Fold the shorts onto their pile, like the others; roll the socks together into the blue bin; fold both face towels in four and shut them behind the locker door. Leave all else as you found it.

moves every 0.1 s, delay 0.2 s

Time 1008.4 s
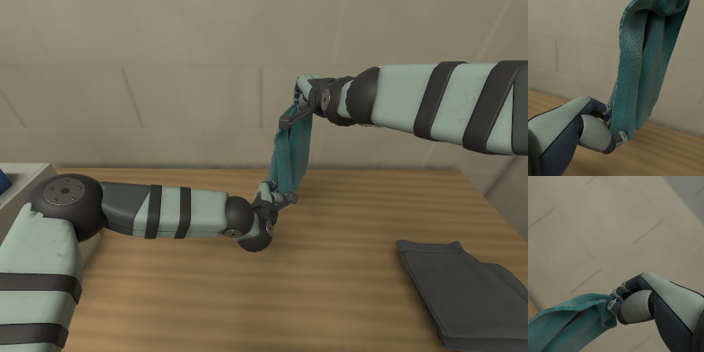C540 R516563377491582557487443581000t515540601i517552606m502549605r489544602e553518268 L509617362569549552556509418011t513470603i517448604m504445605r490446602e433563301 E500540

Lt500502502i500501501m500504501r500502500
Lt500503502i500498501m500499501r500501500
Lt501485495i500509497m500504498r500503500
Lt500500501i500501500m500502500r500499500
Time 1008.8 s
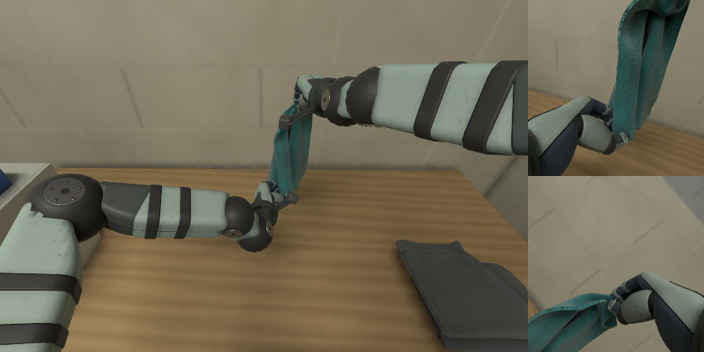C540 R516563377491582557487443581000t515540601i517552606m502549605r489544602e553518268 L509617362569549552556509418013t513473604i518447605m503446605r490448602e433563301 E500540

Lt499500501i500502501m500504501r500502500
hold
Lt501491497i500505499m500502499r500505500
Lt501500500i500501500m500502500r500501500
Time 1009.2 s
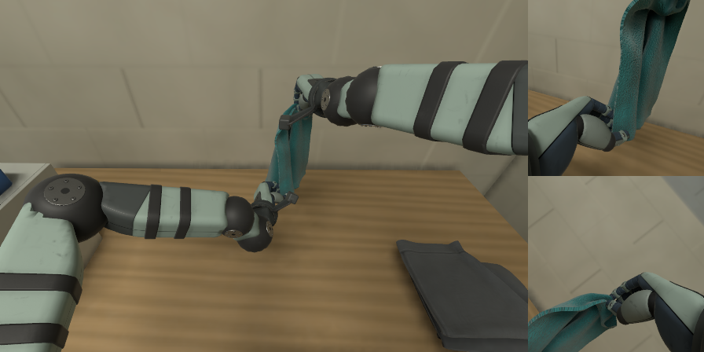C540 R516563377491582557487443581000t515540601i517552606m502549605r489544602e553518268 L510617362569549552556509418008t513470604i518450605m503449605r490449602e433563301 E500540

Lt500498500i500503500m500504500r500502500
Lt500499501i500504500r500505500
Lt500497501i500505500m500506500
Lt500496500i500506499m500506499r500505500
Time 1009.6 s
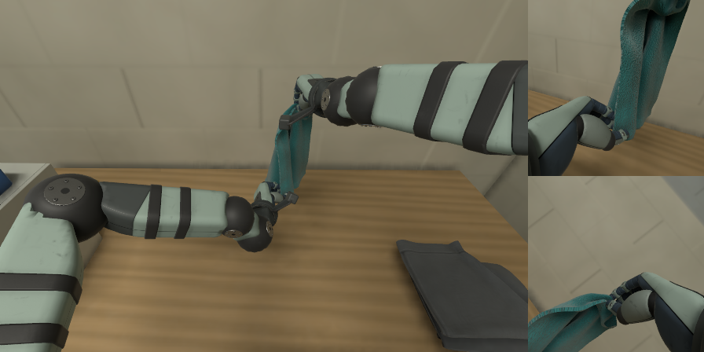C540 R516563377491582557487443581000t515540601i517552606m502549605r489544602e553518268 L510617362569549552556509418003t513468604i518453606m503452606r490452602e433563301 E500540

Lt500493500i500507499m500507499r500505500
Lt500495499i500507498m500508499r500505500
Lt500496499i500507498
Lt501479493i498511496m501507496
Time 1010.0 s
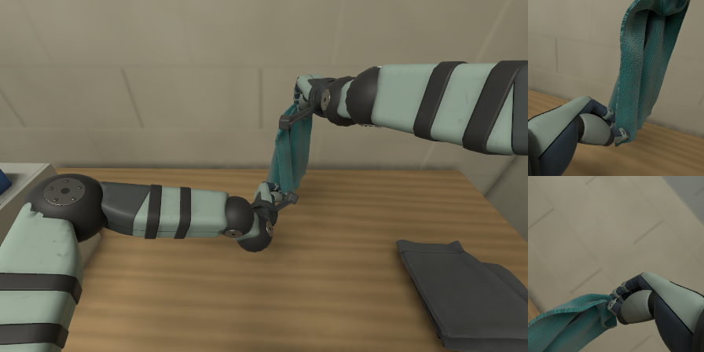C540 R516563377491582557487443581000t515540601i517552606m502549605r489544602e553518268 L510617362569549552556509418001t513469606i518455606m503455607r489459602e433563301 E500540

Lt503464484i497518492m502510493
Lt506453474i496524487m502513491
hold
hold
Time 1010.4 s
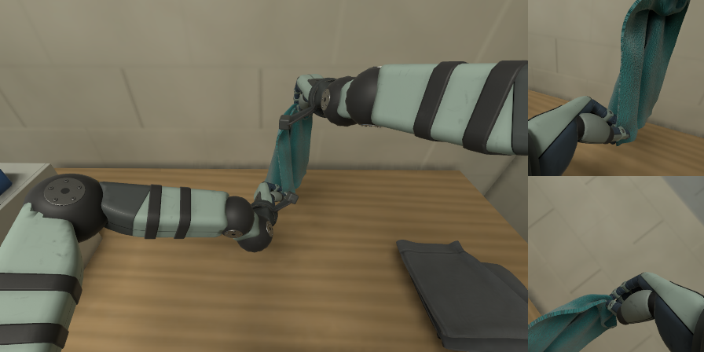C540 R516563377491582557487443581000t515540601i517552606m502549605r489544602e553518268 L510617362569549552556509418000t514467606i518456606m506456607r490462602e433563301 E500540

Lt505457474
hold
hold
hold
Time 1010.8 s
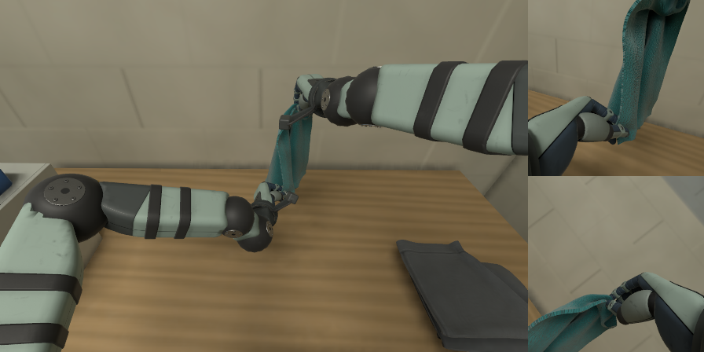C540 R516563377491582557487443581000t515540601i517552606m502549605r489544602e553518268 L509617362569549552556509418000t514465606i519455606m503458606r490462602e433563301 E500540

hold
hold
R501501499 L495499500500501503500
R502503499500501500500 L489499501500502505500
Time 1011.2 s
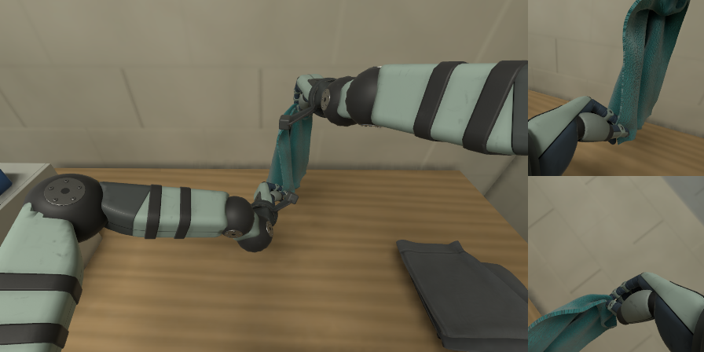C540 R516563377491582557487443581000t515540601i517552606m502549605r489544602e553518268 L509617362569549552556509418000t514465606i519455606m503458606r490462602e433563301 E500540

R503506499499501500500 L482498502499503507500
R503509499499501500500 L477497504499504509500
R504511499499502500500 L474496506499505512500
R505512499499503500500 L473495506499506513500
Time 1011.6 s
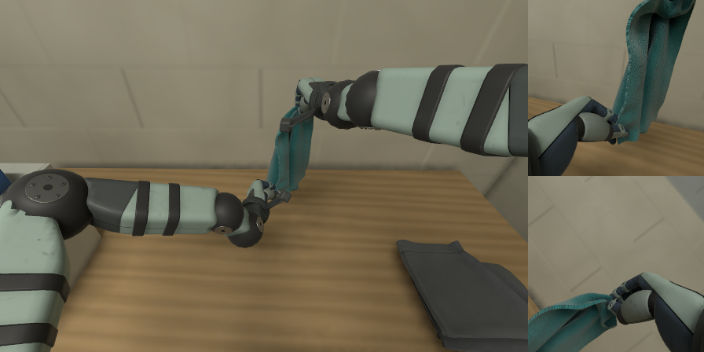C540 R517565377492583556487444582000t515540601i517552606m502549605r489544602e553518269 L504617364567556550552513416000t514465606i519455606m503458606r490462602e430560299 E500540

R505513500499503500500 L474494506499506513500
R505514500498502500500 L475493507499506513500
R504515500498502500500 L476493508499506513500
R504516500499503500500 L477493507499506513500
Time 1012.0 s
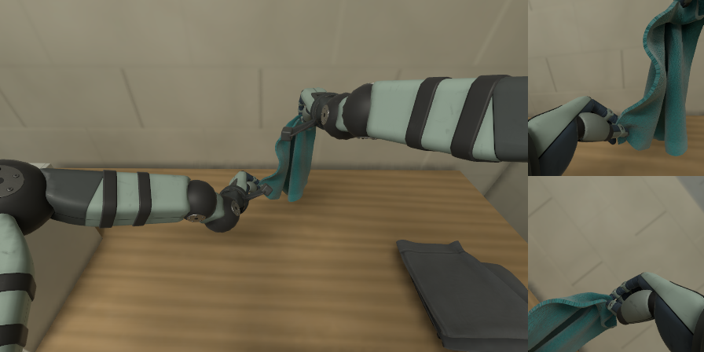C540 R519571378494584555491445583000t515540601i517552606m502549605r489544602e553520270 L493615367559568543542520411000t514465606i519455606m503458606r490462602e423554295 E500540

R504516500499503499500 L480493507500506514500i496526486
R504517499498502499500 L481492507501505514500
R504517499498502500500 L483491507503504514500
R504518500498502500500 L484490507504503514500
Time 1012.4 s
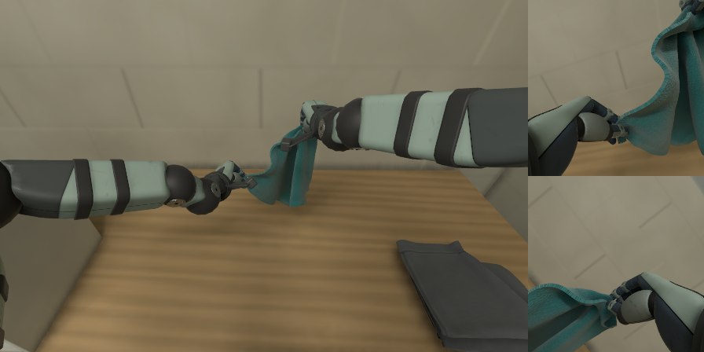C540 R521578379497585553494447585000t515540601i517552606m502549605r489544602e552521273 L483613370547579538528527408000t514464606i519455606m503459606r490462602e418549291 E500540

R503519500498502500500 L484489508504503515500
R503520500499503500500 L485487508504503515500
R502521500499503500500 L486486508504503514500
R502521500498502500500 L487485508504502514500
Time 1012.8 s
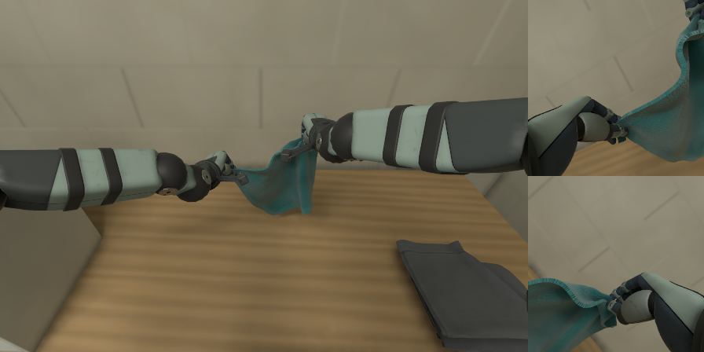C540 R522587379498587550496450586000t515540601i517552606m502549605r489544602e551524276 L474609374531586540517537409000t514464605i519455606m503459606r490462602e418544289 E500540

R502520500498502500500 L489485508504502513500
R502519499499502500500 L492486507504503512500e504497499
R502515499499502500500 L494489505503502509500
R501510499 L495492503502501506500
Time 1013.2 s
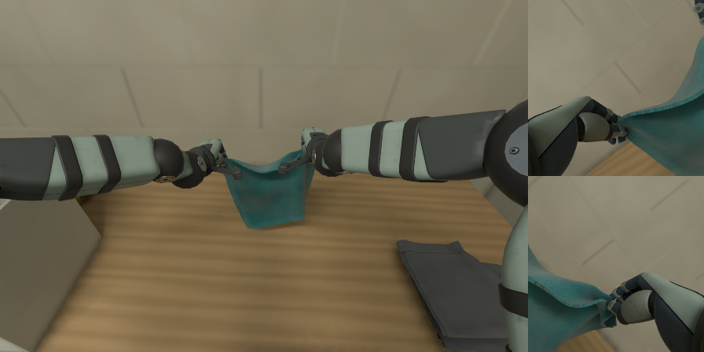C540 R523596380500588548500452588000t515540601i517552606m502549605r489544602e549527280 L469603378516588545505545411000t514464605i519455606m503459605r490462602e421540287 E500540

R500504499 L498495501501501504500
hold
Lt505460475
hold
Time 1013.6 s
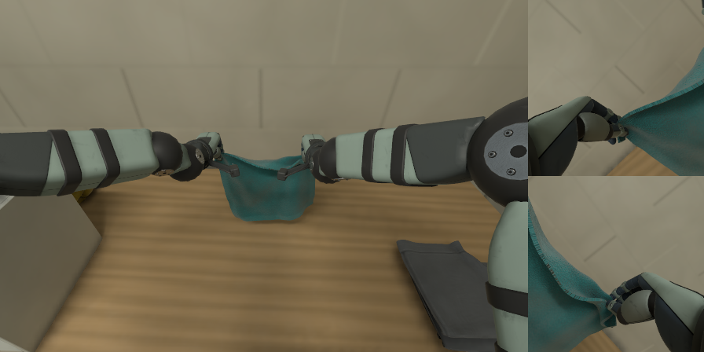C540 R523600380501588547501453588000t515540601i517552606m502549605r489544602e548530282 L467601380509588547499547412000t514464605i519455606m503459605r490462602e422539286 E500540

hold
hold
hold
hold
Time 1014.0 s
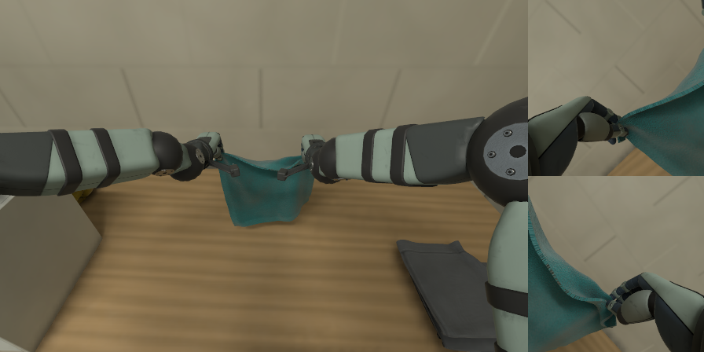C540 R523600380501588547501453588000t515540601i517552606m502549605r489544602e548530282 L467601380509588547499547412000t514464605i519455606m503459605r490462602e422538286 E500540

hold
hold
hold
hold
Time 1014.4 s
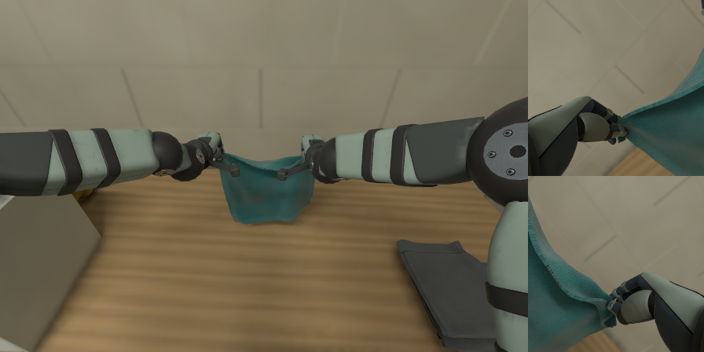C540 R523600380501588547501453588000t515540601i517552606m502549605r489544602e548530282 L467601380509588547499547412000t514464605i519455606m503459605r490462602e422538286 E500540

hold
hold
hold
hold
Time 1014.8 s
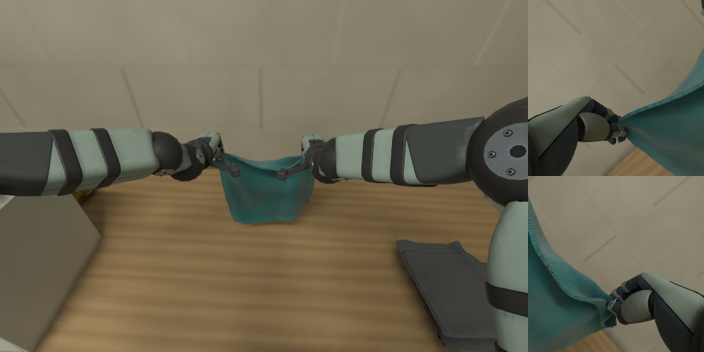C540 R523600380501588547501453588000t515540601i517552606m502549605r489544602e548530282 L467601380509588547499547412000t514464605i519455606m503459605r490462602e422538286 E500540

hold
hold
hold
hold
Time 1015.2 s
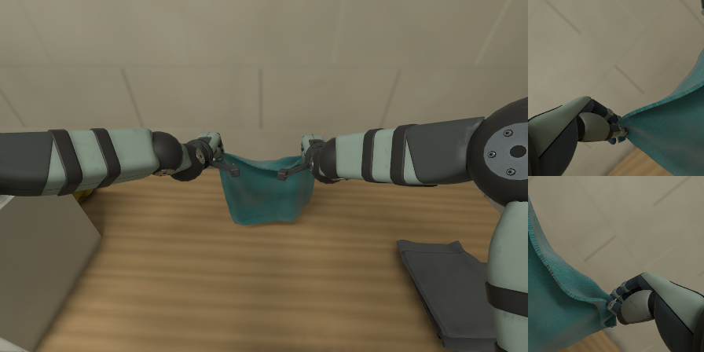C540 R523600380501588547501453588000t515540601i517552606m502549605r489544602e548530282 L467601380509588547499547412000t514464605i519455606m503459605r490462602e422538286 E500540

hold
hold
hold
hold
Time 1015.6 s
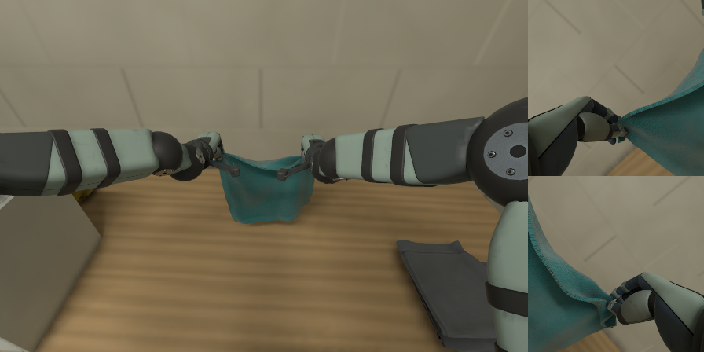C540 R523600380501588547501453588000t515540601i517552606m502549605r489544602e548530282 L467601380509588547499547412000t514464605i519455606m503459605r490462602e422538286 E500540

hold
hold
hold
hold
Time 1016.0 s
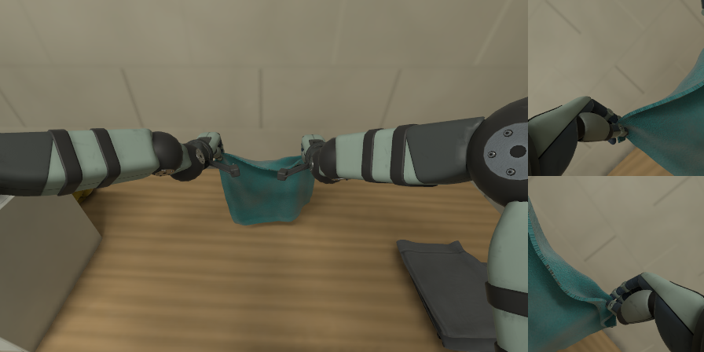C540 R523600380501588547501453588000t515540601i517552606m502549605r489544602e548530282 L467601380509588547499547412000t514464605i519455606m503459605r490462602e422538286 E500540

hold
hold
hold
hold
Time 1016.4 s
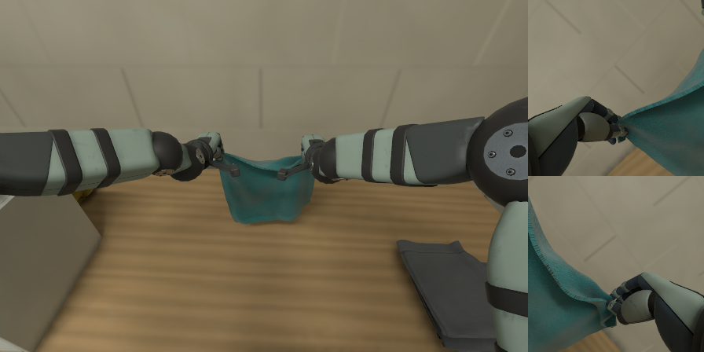C540 R523600380501588547501453588000t515540601i517552606m502549605r489544602e548530282 L467601380509588547499547412000t514464605i519455606m503459605r490462602e422538286 E500540

hold
hold
hold
hold
hold
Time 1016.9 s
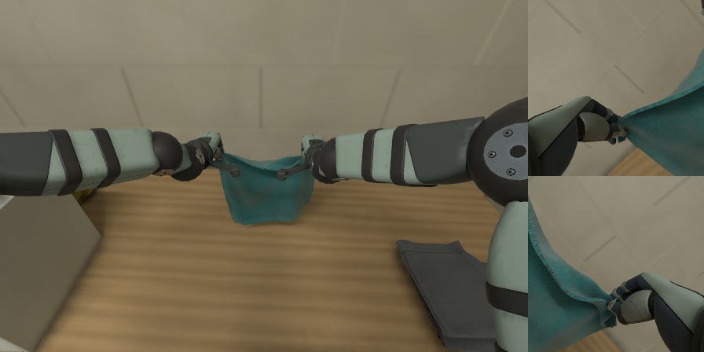C540 R523600380501588547501453588000t515540601i517552606m502549605r489544602e548530282 L467601380509588547499547412000t514464605i519455606m503459605r490462602e422538286 E500540

hold
R501500506 L500499506501500500500
R502500515 L499500515501499501500
R502502523501500500500 L499502523501499502500
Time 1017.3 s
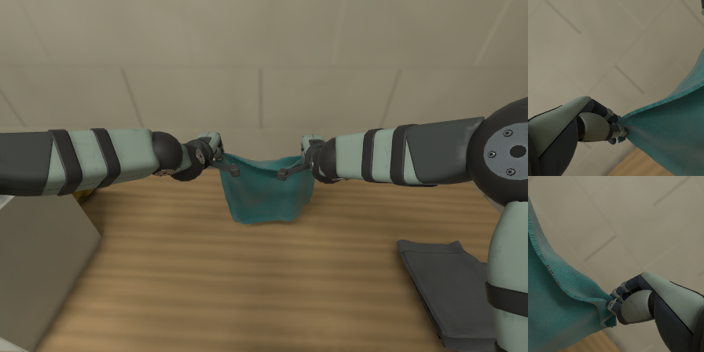C540 R523600380501588547501453588000t515540601i517552606m502549605r489544602e548530282 L467601381509588547499547412000t514464605i519455606m503459605r490462602e422539286 E500540

R503504528502500500500 L500504528502499502500
R503507528503500500500 L499506528503499502500
R502509525503500500500 L499508525503498503500
R501510519503500500500 L499510519503498503500
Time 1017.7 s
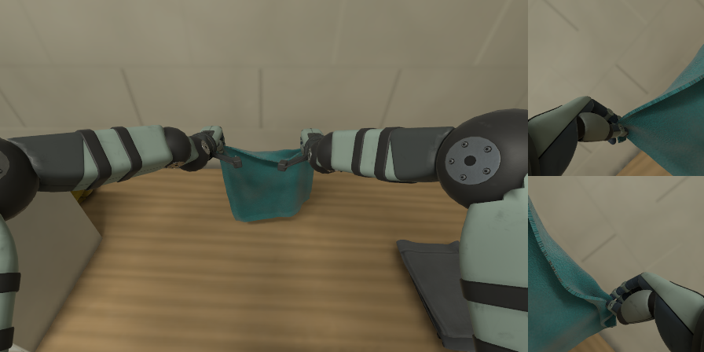C540 R524602391501587549501451587000t515540601i517552606m502549605r489544602e547536287 L466602391506587549499549413000t514464605i519455606m503459605r490462602e427543291 E500540

R502512513503500500500 L500512513503499502500
R501515505 L500516505502499502500
R500519499500500500500 L500519500
R501523496498500500500 L501523496498499501500
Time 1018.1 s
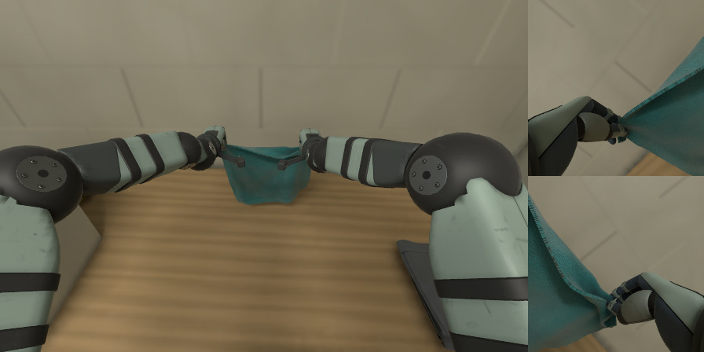C540 R525607399501585552501448585000t515540601i517552606m502549605r489544602e545544293 L466608399502585552499552415000t514464605i519455606m503459605r490462602e432549295 E500540

R501525494497500500500 L500525493497500500500
R500524490497500500500 L500525490497500500500
R500522486496500500500 L499522487496500500500
R500519482496500500500 L500519482495500500500
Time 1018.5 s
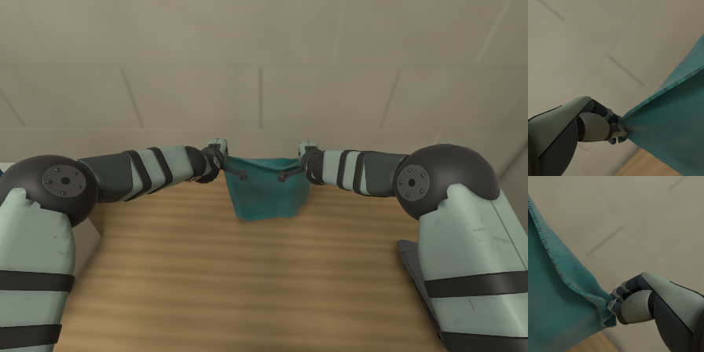C540 R525618398501587549501451587000t515540601i517552606m502549605r489544602e545549295 L466618398501587549499549413000t514464605i519455606m503459605r490462602e434554297 E500540

R500517479496500500500 L500517479496500500500
R500517476496500500500 L500517477496500500500
R500517475495500500500 L499518476496500500500e492503500
R500517476495500501500 L500518476496500500500e492504500
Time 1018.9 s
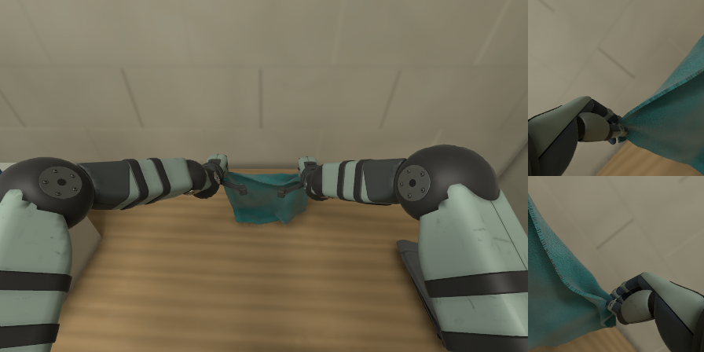C540 R524627390501590544500456590000t515540601i517552606m502549605r489544602e545550296 L466627390501590544499544410000t514464605i519455606m503459605r490462602e432555298 E500540

R501518477496500500500 L500518477495500500500
R501518478496500500500 L500518478495500500500
R500518479495500500500 L500518479495500500500
R500518479495500500500 L500519479495500500500
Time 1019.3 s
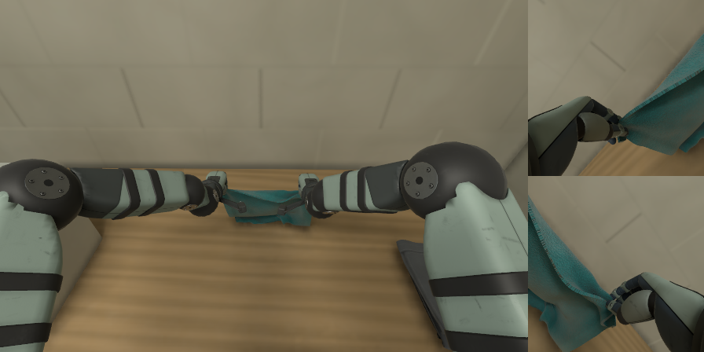C540 R525635380501593538500462593000t515540601i517552606m502549605r489544602e546549295 L466635381501593538499538407000t514463605i519455606m503459605r490462602e429555297 E500540

R500519479495500500500e503506503 L500518480496500500500
R500518479495500500500e503507504 L500518480496500500500
R500518480496500500500 L500519479495500500500
R500518480496500500500t503527483 L500519479495500500500
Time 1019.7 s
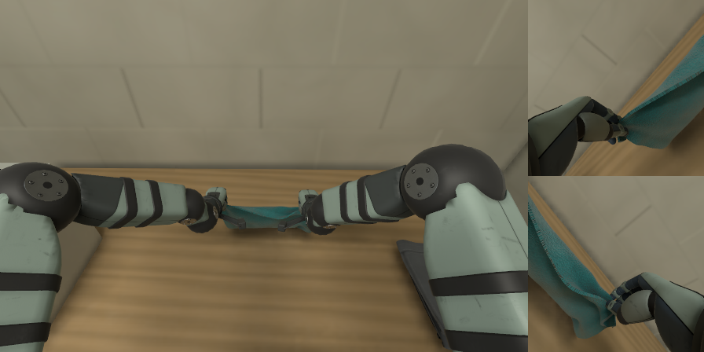C540 R524644371500595531501469595000t515540601i517552606m502549605r489544602e547550296 L466644372501595532499532405000t514463605i519455606m503459605r490462602e428557298 E500540

R500518479495500500500 L500518480495500500500
R500517479495500500500 L500518480495500500500
R500517479496500500500i499475488 L500518479496500500500
R500518479496500500500t503527482m502489495r500499500 L500517479496500500500
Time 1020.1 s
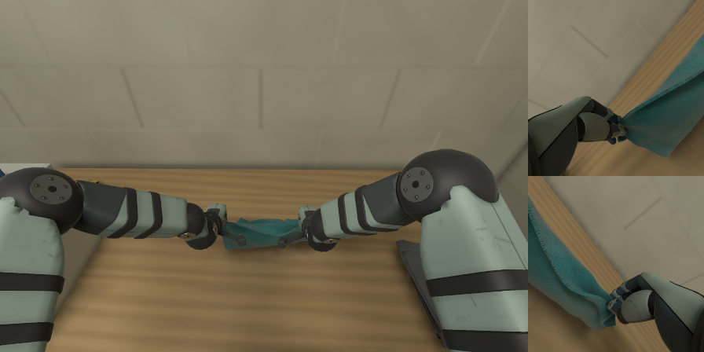C540 R524652363500597525501475597000t515540601i517552606m502549605r489544602e547552297 L466652363501597525499525403000t514463605i519455606m503459605r490462602e427559298 E500540

R500518478495500500500 L500517479495500500500
R500517478495500500500i498474488 L500518479495500501500
R500517479496500500500 L501518478496500501500e499511502
R500517478496500500500 L501517478496500500500
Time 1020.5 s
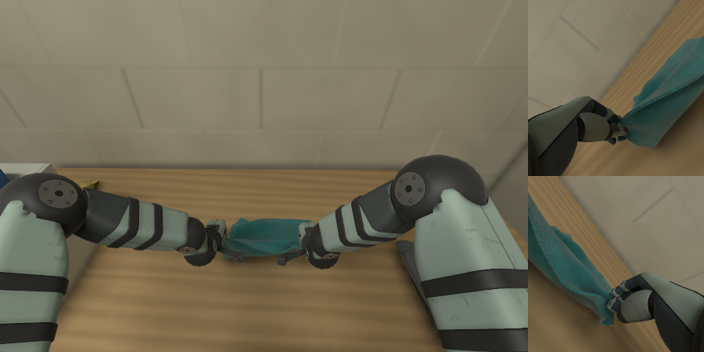C540 R524660354500598518501482598000t516540602i519552606m503548605r489543602e547555298 L465660354501598518499518402000t514463605i519455606m503459605r490462602e427562299 E500540

R500516478496500500500 L500517478495500500500
R500516478496500500500 L500516479496500500500
R500517478495500500500 L500516478496500500500
R500515477495500500500 L500516477495500500500
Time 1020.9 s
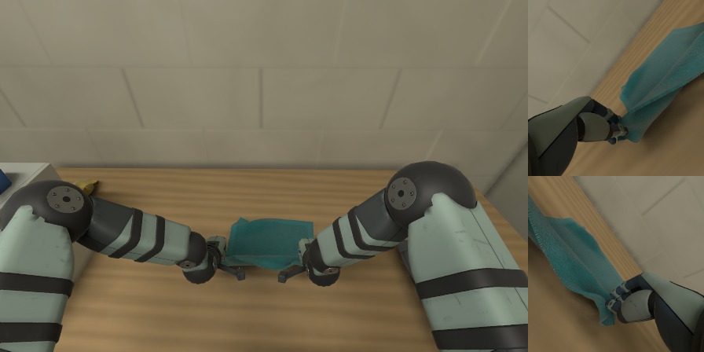C540 R524667344500599512501488599000t516540602i518552606m503548605r489543602e546558299 L465668345500599512499512401000t514463605i519454607m503459605r490462602e426566300 E500540

R500514477495500500500 L500514477495500500500
R500512478495500500500 L500513478495500500500
R500510480496500500500 L500511480496500500500
R500508484497500500500 L500508484497500500500
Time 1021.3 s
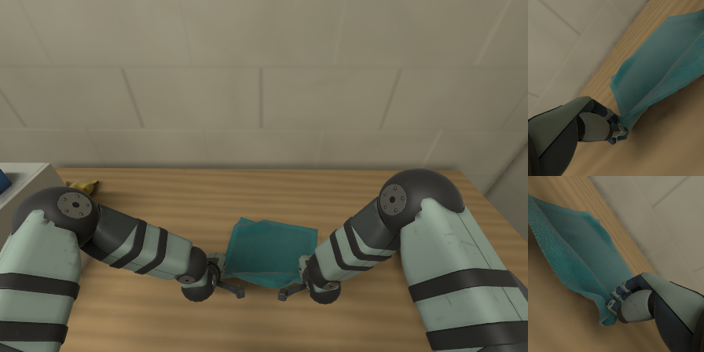C540 R524674335500600505501495600000t516540602i518552606m503548605r489543602e545562300 L465675335500600505499505400000t514462605i519454607m503459605r490462602e427569301 E500540

R500506489498500500500 L500505488497500500500
R500503494 L501502494
R501500497499500500500 L501500498
hold
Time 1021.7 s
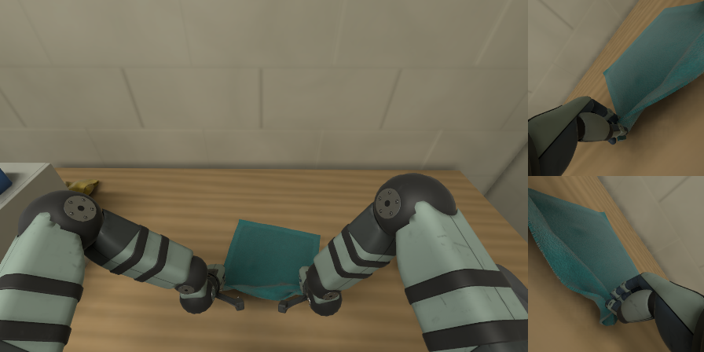C540 R524678329500600501501499600000t516540602i518552606m503548605r489543602e545564301 L465678329500600500499500400000t514462605i519454607m503459605r490462602e427571301 E500540

hold
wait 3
R499499500
hold
hold
